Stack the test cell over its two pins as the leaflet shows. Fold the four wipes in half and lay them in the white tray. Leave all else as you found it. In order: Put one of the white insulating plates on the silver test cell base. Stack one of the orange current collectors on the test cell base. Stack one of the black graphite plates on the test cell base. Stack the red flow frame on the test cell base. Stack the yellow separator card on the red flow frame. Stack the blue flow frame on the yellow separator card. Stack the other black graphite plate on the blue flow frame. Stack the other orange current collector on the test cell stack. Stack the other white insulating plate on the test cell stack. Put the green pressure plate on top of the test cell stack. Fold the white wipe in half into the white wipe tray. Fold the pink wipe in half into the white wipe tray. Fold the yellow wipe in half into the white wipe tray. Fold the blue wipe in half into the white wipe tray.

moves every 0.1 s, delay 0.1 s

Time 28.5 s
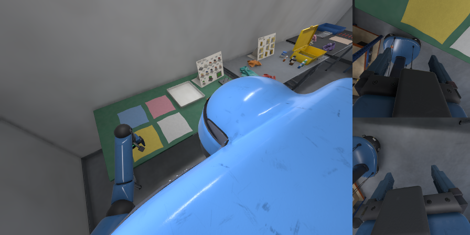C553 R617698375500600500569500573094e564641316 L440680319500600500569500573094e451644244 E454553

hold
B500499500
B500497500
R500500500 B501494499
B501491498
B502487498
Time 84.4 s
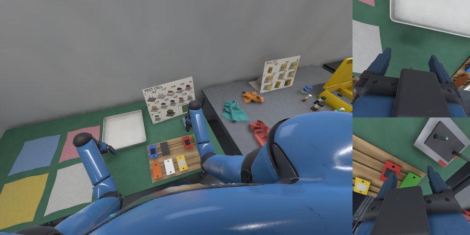C554 R528690364500600500556500583076e545650289 L390691310500600500595500530094e435651247 E483554

R496507481500517500500
R496507480499517500500
R496507480499517500500
R495507481500517500500
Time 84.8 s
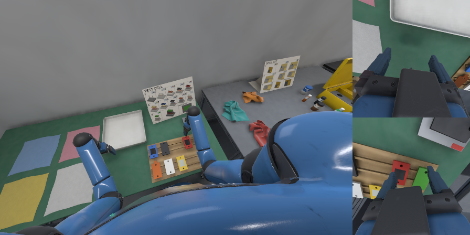C554 R526693356500600500576500565076e546652281 L390691310500600500595500530094e435651247 E483554

R495507481500517500500
R496508481500517501500
R496508481500516501500
R496508482500515500500
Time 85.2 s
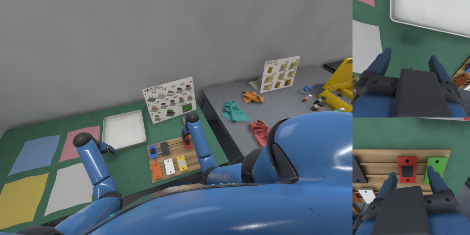C554 R524697347499600500590500543076e547653273 L390691310500600500595500530094e435651247 E483554

R497510487500512500500
R498514492500508500500
R499517496
R500519498499501500500
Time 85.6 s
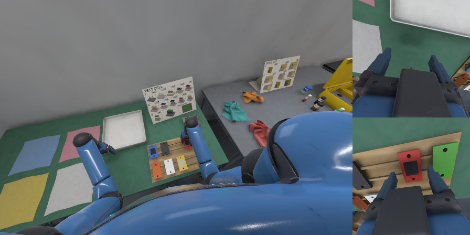C554 R523702342500600501596500528076e549654267 L390691310500600500595500530094e435651247 E483554

R501518500
R501514500
R500509500
hold
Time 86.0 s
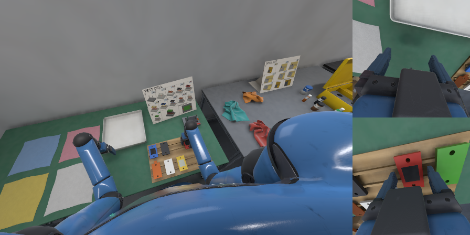C554 R523709342500600499596500528076e549654266 L390691310500600500595500530094e435651246 E483554

R500501500
R500500500
hold
hold
R500499500500500500497
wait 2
R500500500
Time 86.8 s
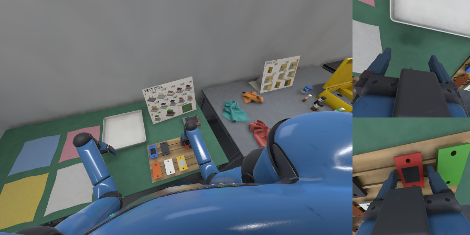C554 R523710342500600500596500528076e549654267 L390691310500600500595500530094e435651247 E483554

R500500500500500500497
hold
R500500500500500500497
hold
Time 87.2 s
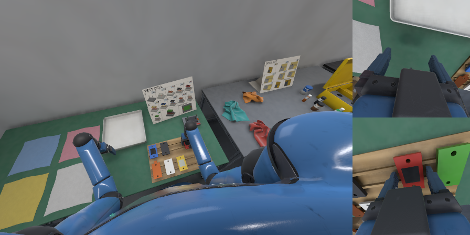C554 R523710342500600500596500528067e549654267 L390691310500600500595500530094e435651247 E483554

R500500500501500500497
hold
R500499499500500500497
hold
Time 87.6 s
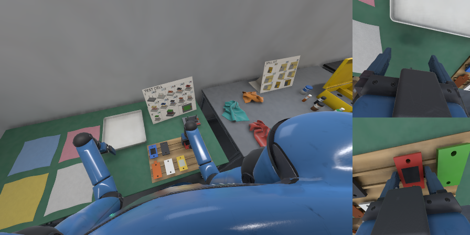C554 R523710342500600500596500528061e549654266 L390691310500600500595500530094e435651247 E483554

R500500500500500500497
hold
R500500500500500500497
hold
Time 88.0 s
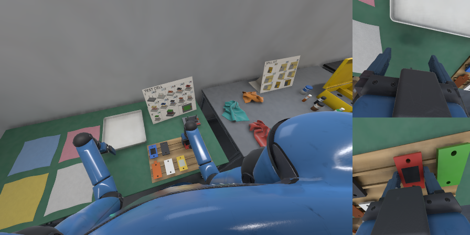C554 R523710342500600500596500528056e549654266 L390691310500600500595500530094e435651247 E483554

R500499500500500500497
hold
hold
R500500500500500500497
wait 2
R500498500
R500495500
R500486500
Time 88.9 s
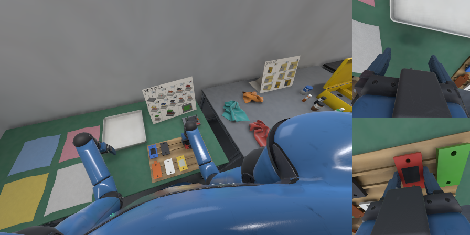C554 R523710342500600500596500528055e549654266 L390691310500600500595500530094e435651247 E483554

R501478501500499500500
R501477504500496500500
R502480507500492500500
R503484511499487500500
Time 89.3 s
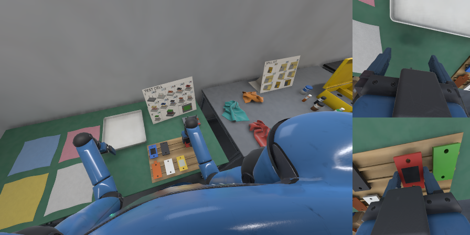C554 R523702343500600501595500531055e549654268 L390691310500600500595500530094e435651247 E483554

R503489515499484500500
R503491517500483500500
R504491517500483500500
R504491516500483500500
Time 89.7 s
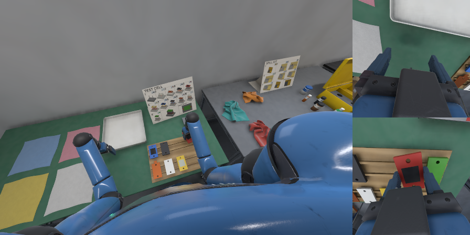C554 R524696349499600500586501551055e547653274 L390691310500600500595500530094e435651246 E483554

R504491516501482500500
R504491517501482499500
R504492516500483499500
R504491517500483500500
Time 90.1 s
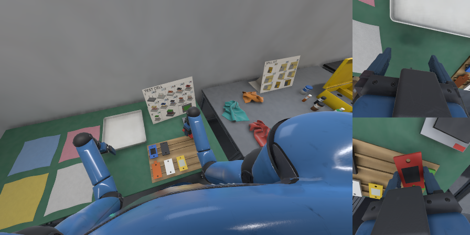C554 R526693356500600500569500572055e546652281 L390691310500600500595500530094e435651247 E483554

R504491517500483500500
R503491516500483500500
R503491516500483500500
R504491517500483500500
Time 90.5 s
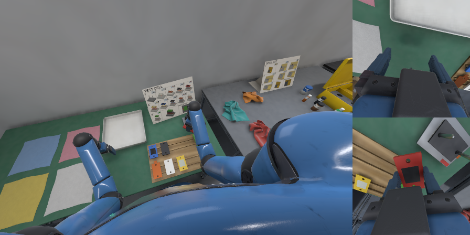C554 R527689364500600500548500588055e545650288 L390691310500600500595500530094e435651246 E483554

R504492517500482500500
R504493519501482500500
R505495521501483500500
R506497523500483500500
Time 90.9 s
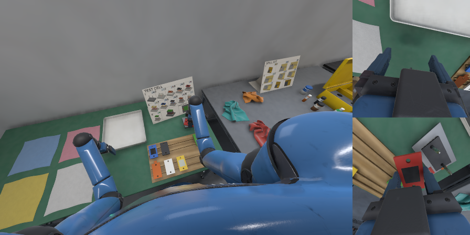C554 R529686372500600500522500598055e544647296 L390691310500600500595500530094e435651247 E483554

R506498525500483500500
R506499526500483499500
R506500525501483499500
R505500523501484500500
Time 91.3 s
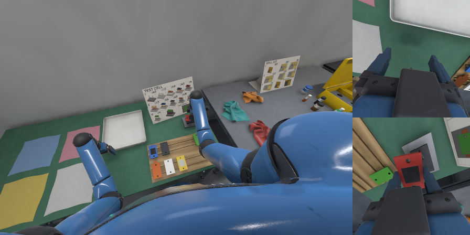C554 R531685382500600499496501600055e544643306 L390691310500600500595500530094e435651246 E483554

R504501519500487500500
R502504513500492500500
R501506506501496500500
R501504501
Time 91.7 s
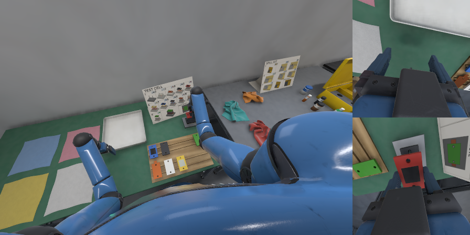C554 R533686391500600499477501597055e544638313 L390691310500600500595500530094e435651246 E483554

hold
R500500499
hold
R500500500
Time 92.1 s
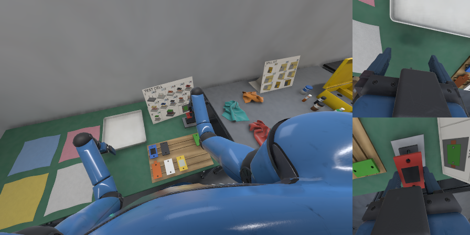C554 R533688391500600500475500597055e544638313 L390691310500600500595500530094e435651247 E483554

hold
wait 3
R500501500
R500503500
R500504500
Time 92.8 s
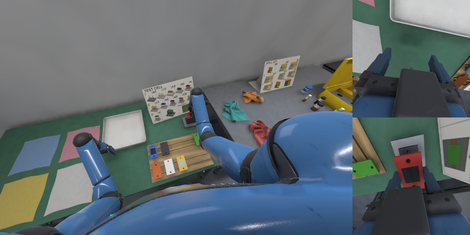C554 R533688391500600500476500597055e544638313 L390691310500600500595500530094e435651247 E483554

R500506499
R500509499
R500512499
R500515500
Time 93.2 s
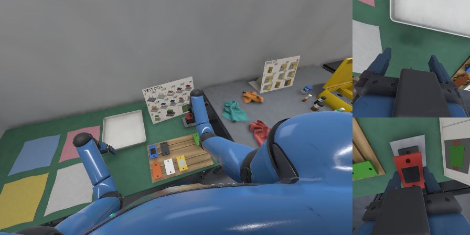C554 R533692391500600500476500597055e544638312 L390691310500600500595500530094e435651247 E483554

R500517500
R500517500
R500515500
R500512500
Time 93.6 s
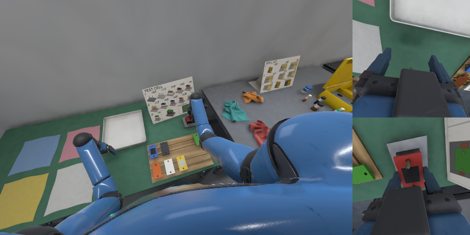C554 R533699391500600500476500597055e544639312 L390691310500600500595500530094e435651246 E483554

R500509500
R500506500
R500503500
hold
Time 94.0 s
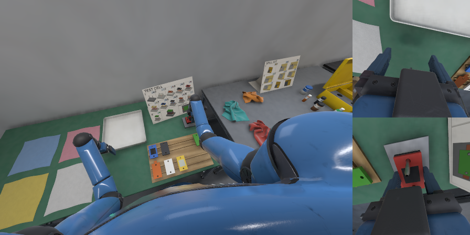C554 R533703391500600500476500597055e544638312 L390691310500600500595500530094e435651247 E483554

R500500499
hold
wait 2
R500500500500500500521
hold
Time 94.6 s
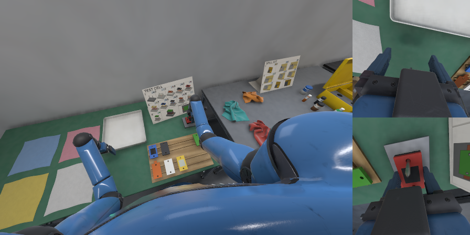C554 R533703391500600500476500597055e544639312 L390691310500600500595500530094e435651247 E483554

hold
hold
hold
hold
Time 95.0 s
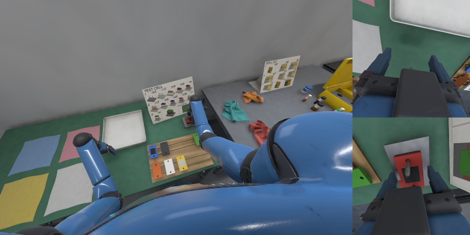C554 R533704391500600500476500597076e544638312 L390691310500600500595500530094e435651247 E483554

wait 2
R501498500
R501495500
R500486500
R500477499
R500471499
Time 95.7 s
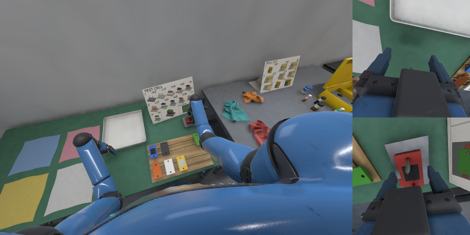C554 R533701391500600500476500597076e544639312 L390691310500600500595500530094e435651246 E483554

R499469498499501500500
R498473493499504500500
R496481486500507500500
R494490476500512500500
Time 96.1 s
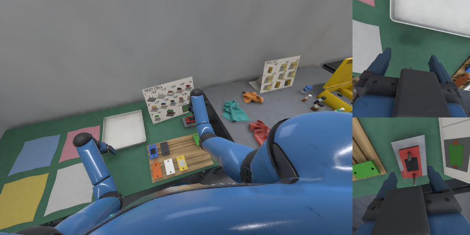C554 R533688390500600500478500598076e544639311 L390691310500600500595500530094e435651247 E483554

R492496469500515500500
R491500467499516500500
R492501467499517500500
R492501466500517501500
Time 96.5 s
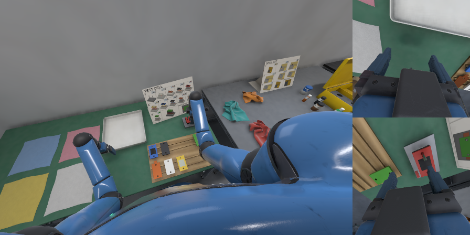C554 R530685378500600500499500600076e543645301 L390691310500600500595500530094e435651247 E483554

R491502466500517501500
R491504467499517500500
R491506467499517500500
R492507466499517500500
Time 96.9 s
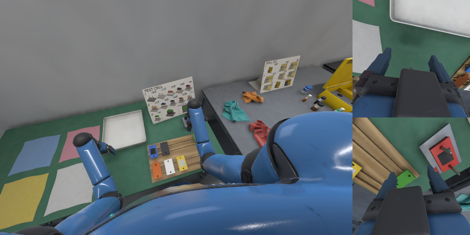C554 R526686363500600500525500597076e544650288 L390691310500600500595500530094e435651247 E483554

R492507466499516500500
R492507467500516500500
R491507467500517500500
R491507466500517501500
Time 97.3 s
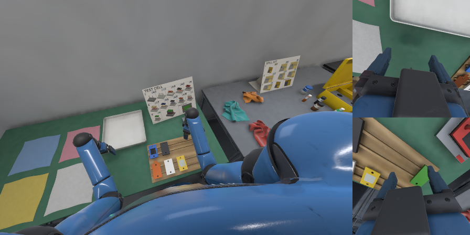C554 R523689348500600500549500587076e546653275 L390691310500600500595500530094e435651247 E483554

R492507466499517501500
R492508467499517500500
R491508467500517500500
R491507467500517500500
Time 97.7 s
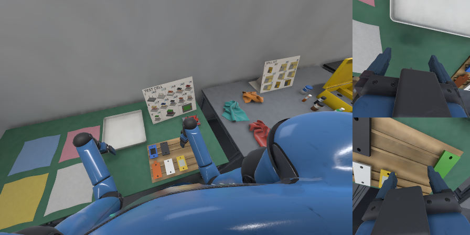C554 R519693333500600500570500571076e550654263 L390691310500600500595500530094e435651247 E483554

R491507467499517501500
R491507467499516501500
R492507466500516500500
R492508468500516500500
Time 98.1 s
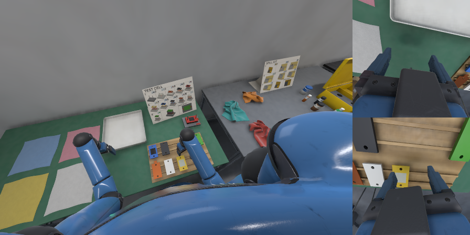C554 R515696319500600500586500551076e556654252 L390691310500600500595500530094e435651247 E483554

R492509470500516501500
R494511478500512501500
R497514487499507500500
R498517494
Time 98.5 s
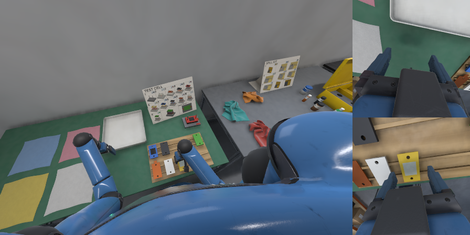C554 R512700306500600501595500531076e564652246 L390691310500600500595500530094e435651247 E483554

R499518498
R500517500
R501514500
R500509500
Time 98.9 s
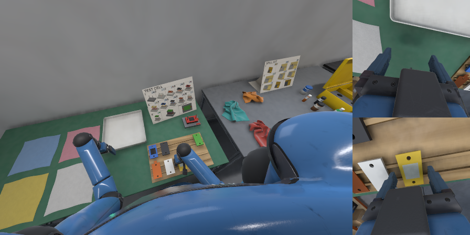C554 R512708304500600500596500529076e565652245 L390691310500600500595500530094e435651246 E483554

R500504500
R500501500
hold
hold
hold
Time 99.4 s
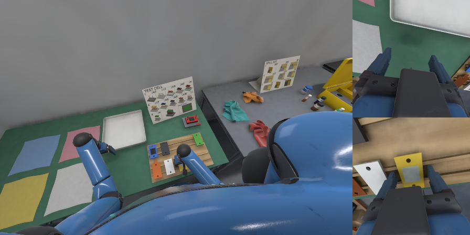C554 R512710305500600500596500529076e565652245 L390691310500600500595500530094e435651247 E483554

hold
hold
hold
R501500500
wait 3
R500499500500500500497
hold
R500500500
hold
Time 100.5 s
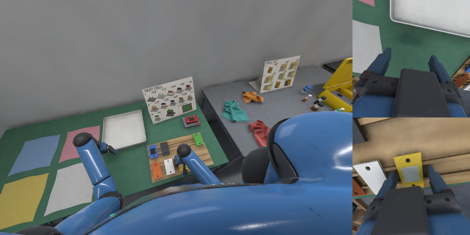C554 R512710305500600500596500529076e565652245 L390691310500600500595500530094e435651247 E483554

R500500499500500500497
hold
R500500500500500500497
hold
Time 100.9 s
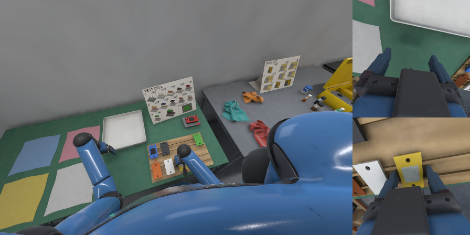C554 R512710304500600500596500529070e565652245 L390691310500600500595500530094e435651247 E483554

R500500500500500500497
hold
R500499500500500500497
hold
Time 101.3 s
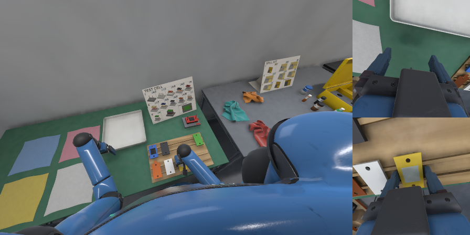C554 R512710304500600500596500529064e565652245 L390691310500600500595500530094e435651247 E483554

R500500500500500500497
hold
R500500500500500500497
hold
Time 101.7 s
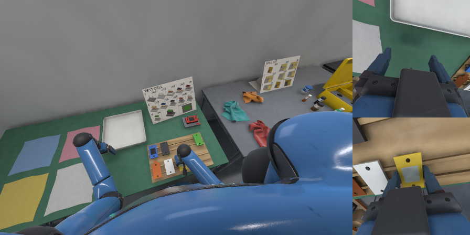C554 R512710304500600500596500529058e565652245 L390691310500600500595500530094e435651247 E483554

R500499500500500500497
hold
R500500500500500500497
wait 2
R500500500500500500497
hold
R500499500
R500497499
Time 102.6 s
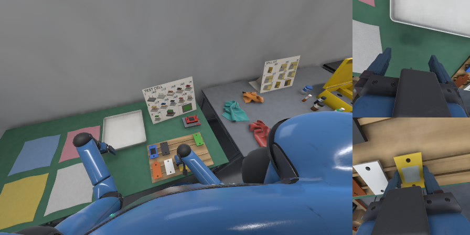C554 R512710305500600500596500529055e565652245 L390691310500600500595500530094e435651247 E483554

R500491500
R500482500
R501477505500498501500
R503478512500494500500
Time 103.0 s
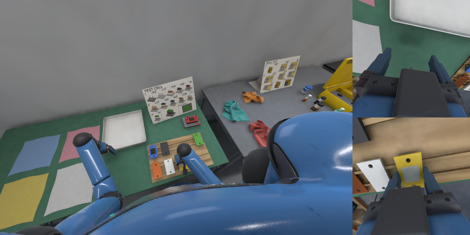C554 R512706304500600500596500529055e565652245 L390691310500600500595500530094e435651247 E483554

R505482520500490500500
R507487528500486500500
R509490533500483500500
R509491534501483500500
